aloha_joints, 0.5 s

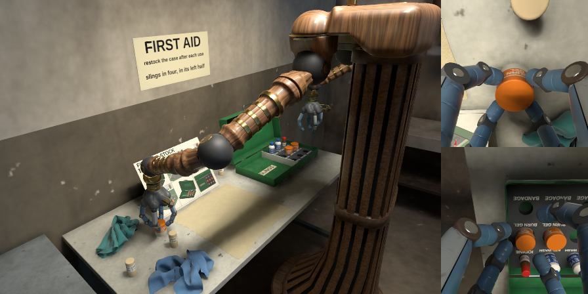R joints 102 90 -126 125 68 -61 -10, 348 -550 989, 0 0 -100, 79 62 0, 52, tips 0 -19 179, 52 0 179, 0 52 179, -17 0 179. L joints 75 65 -109 80 67 -68 -39, 600 571 857, 0 0 -100, -61 79 0, 47, tips 0 34 178, 34 0 178, 0 -33 178, -33 0 178. Torso joints 530. Base. Camera -291 1266 1678, 56 -73 -40, -81 -59 -5
[1.313, 1.138, -1.905, 1.389, 1.171, -1.190, -0.684, 0.24, 0.000, 0.034, 0.178, 0.034, 0.000, 0.178, 0.000, -0.033, 0.178, -0.033, 0.000, 0.178, 1.787, 1.578, -2.201, 2.186, 1.178, -1.064, -0.168, 0.27, 0.000, -0.019, 0.179, 0.052, 0.000, 0.179, 0.000, 0.052, 0.179, -0.017, 0.000, 0.179, 0.530, 0.000, 0.000, 0.000]

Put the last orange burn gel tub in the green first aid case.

[1.314, 1.139, -1.903, 1.389, 1.172, -1.191, -0.686, 0.16, 0.000, 0.021, 0.173, 0.015, 0.000, 0.169, 0.000, -0.014, 0.170, -0.014, 0.000, 0.169, 1.787, 1.578, -2.201, 2.186, 1.178, -1.064, -0.168, 0.27, 0.000, -0.019, 0.179, 0.052, 0.000, 0.179, 0.000, 0.052, 0.179, -0.017, 0.000, 0.179, 0.530, 0.000, 0.000, 0.000]
